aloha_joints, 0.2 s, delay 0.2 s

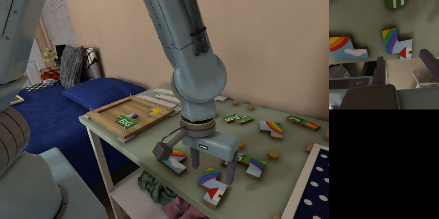R joints 35 29 5 133 -11 22 -37, 374 -189 55, 0 1 -100, 11 -99 -1, 66. Torso joints 472. Base. Camera 119 -381 341, 60 67 -42, 71 -70 -10
[0.616, 0.498, 0.086, 2.320, -0.200, 0.384, -0.651, 0.92, 0.472, 0.000, 0.000, 0.000]

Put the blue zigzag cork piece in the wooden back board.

[0.613, 0.504, 0.080, 2.322, -0.200, 0.370, -0.644, 0.92, 0.472, 0.000, 0.000, 0.000]
